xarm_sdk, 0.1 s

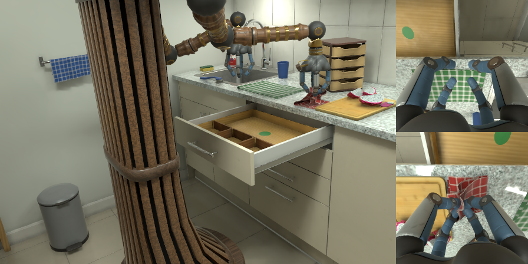R 735 -118 971, 4 0 -100, 70 71 3, 8, tips 0 -16 174, 10 0 171, 2 12 172, -11 -2 172. L 638 315 1028, 0 0 -100, -71 71 0, 50, tips 0 35 179, 35 0 179, 0 -35 179, -34 0 179. Base. Camera -528 -1170 1413, 47 81 -35, 84 -53 -8
right.set_servo_cartesian([734.7, -117.5, 970.8, 178.4, 1.2, 135.4])
right.set_gripper_position(33)
right.move_thumb(0.0, -15.6, 173.5)
right.move_index(9.6, 0.3, 170.7)
right.move_middle(2.2, 11.7, 171.9)
right.move_ring(-10.7, -1.5, 171.7)
left.set_servo_cartesian([638.2, 314.9, 1028.0, -179.9, -0.2, -135.0])
left.set_gripper_position(216)
left.move_thumb(0.0, 34.5, 179.2)
left.move_index(34.6, 0.2, 179.0)
left.move_middle(0.1, -34.6, 179.0)
left.move_ring(-34.3, 0.1, 178.8)
base.move(0.0, 0.0, 0.0)

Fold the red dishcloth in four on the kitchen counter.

right.set_servo_cartesian([733.0, -108.6, 985.1, 176.2, 3.2, 135.3])
right.set_gripper_position(0)
right.move_thumb(0.0, 3.5, 160.5)
right.move_index(-14.3, 0.3, 152.5)
right.move_middle(0.3, -15.2, 151.8)
right.move_ring(15.2, -0.5, 151.7)
left.set_servo_cartesian([638.0, 314.8, 1028.2, -179.9, -0.2, -135.0])
left.move_thumb(0.0, 34.6, 179.2)
left.move_index(34.7, 0.2, 178.9)
left.move_middle(0.1, -34.7, 179.0)
left.move_ring(-34.4, 0.1, 178.7)
